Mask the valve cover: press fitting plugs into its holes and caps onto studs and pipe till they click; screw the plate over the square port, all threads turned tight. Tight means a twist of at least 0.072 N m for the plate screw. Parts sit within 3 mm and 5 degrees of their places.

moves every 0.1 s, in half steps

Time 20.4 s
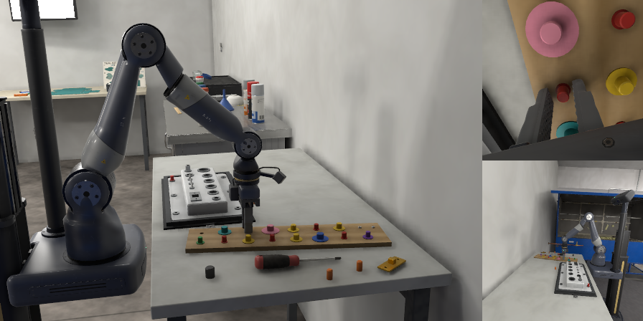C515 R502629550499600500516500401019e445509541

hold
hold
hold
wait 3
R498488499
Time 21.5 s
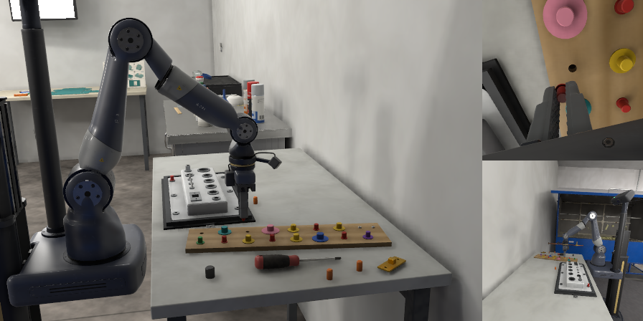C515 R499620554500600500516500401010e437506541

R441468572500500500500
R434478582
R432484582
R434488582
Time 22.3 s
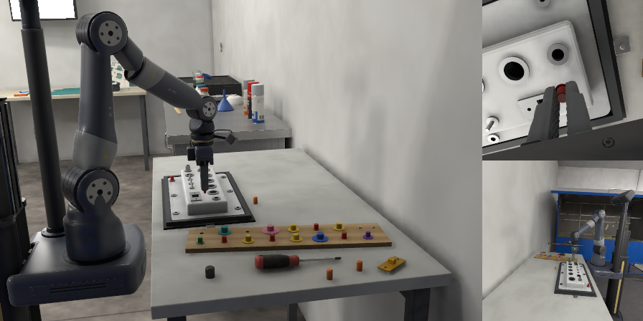C515 R470612590500600500516500401010e420502546

R434486582
R433488583500500500500
R434490582
R433500583
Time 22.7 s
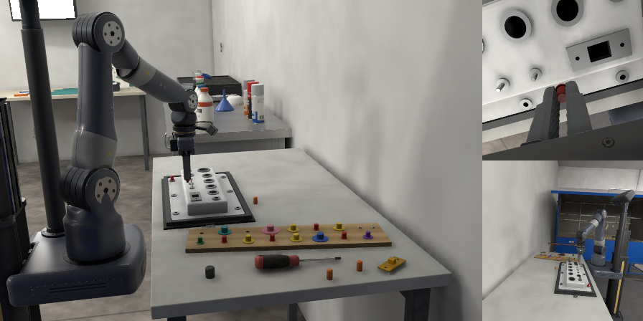C515 R457609606501600499516499401010e417502550

R435512580
R444528571
R454538558
R472538535
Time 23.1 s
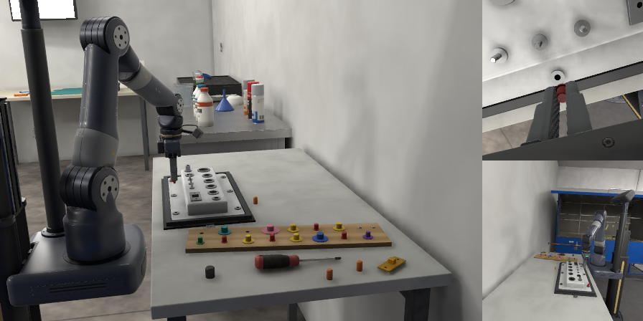C515 R444616622500600500516500401010e418505560

R489530514
R499516502
R501504498
hold
hold
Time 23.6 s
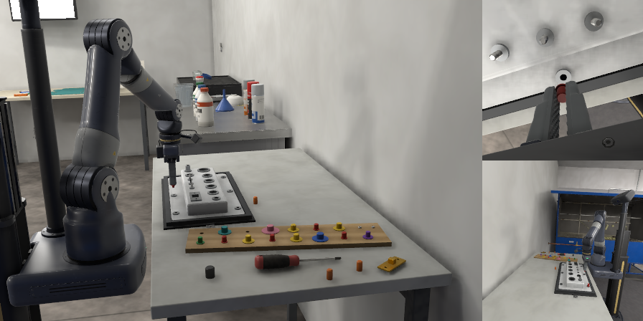C515 R444619623500600500516500401010e419506563

R502510496
R502522496
R502528496
R502530496
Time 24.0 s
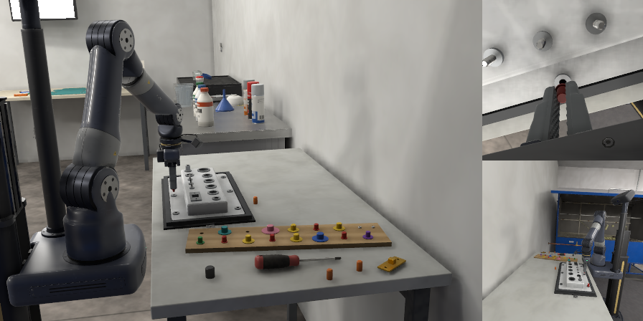C515 R444623623500600500516500401010e420507566

R501530498
R499528497
R499524497
R499530497
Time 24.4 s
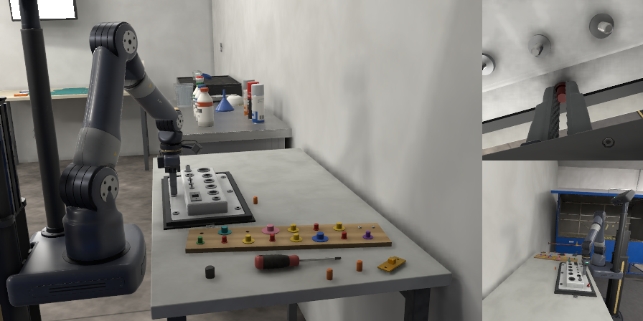C515 R444627623500600501516501401010e421508568

R499530497
hold
hold
R499512497
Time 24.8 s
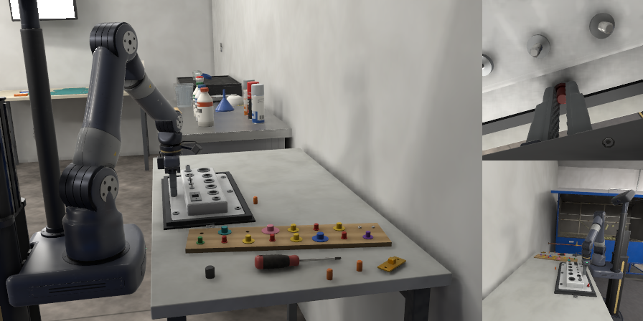C515 R444627623501600501516501401010e421508569

R499502497499500502514
R499498497
hold
R501498498
R501496498
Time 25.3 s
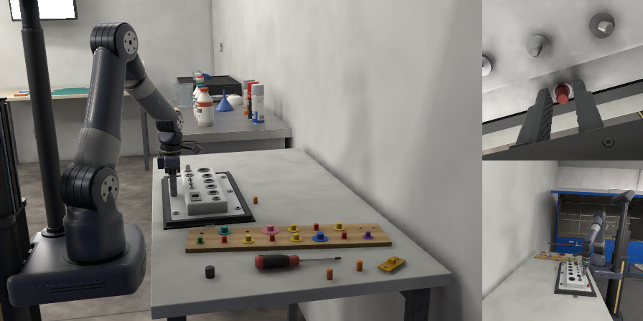C515 R444627623500600500516500401024e421508568

R501486498
R503474495
R510458478
R521448457
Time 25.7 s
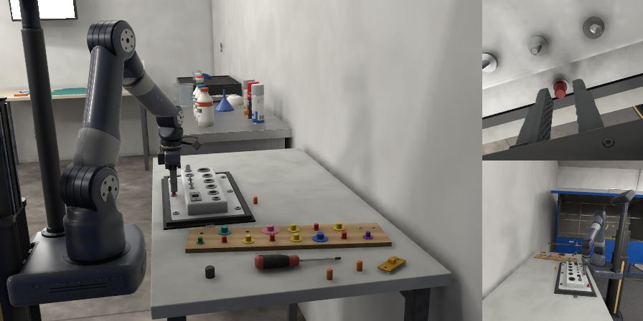C515 R444624622500600500516500401024e420506564

R532462429
R542482412
R546494404
R548496401
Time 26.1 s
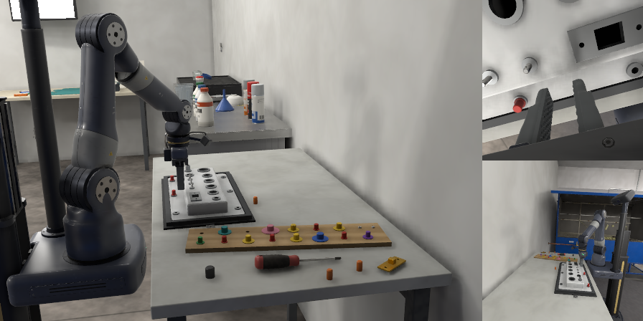C515 R453617604500600501516501401024e418503551

R548498401
R547500403
R548502401
R548504401
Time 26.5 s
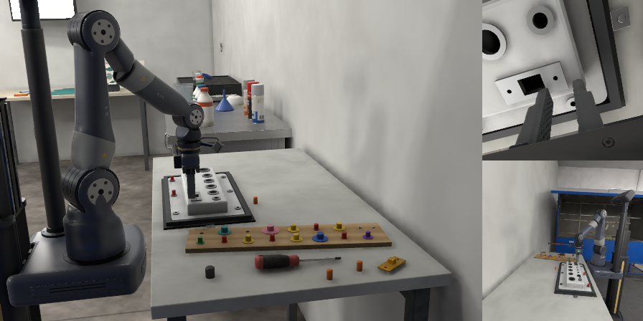C515 R464617583500600501516501401024e416501543

R549504404
R549506402
R549506402500500500500
R549508402
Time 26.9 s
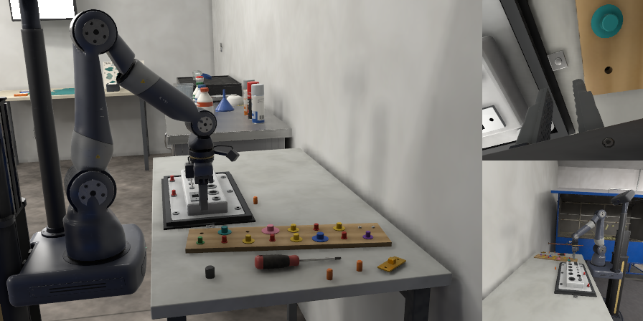C515 R473618564500600501516501401024e417501539

R549508402
R549508402
R544512408
R540516422
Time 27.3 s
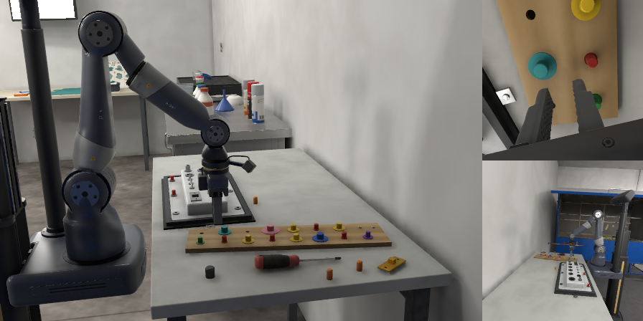C515 R484620542499600501516501401024e424502537

R526520450
R514520476
R504512491
hold
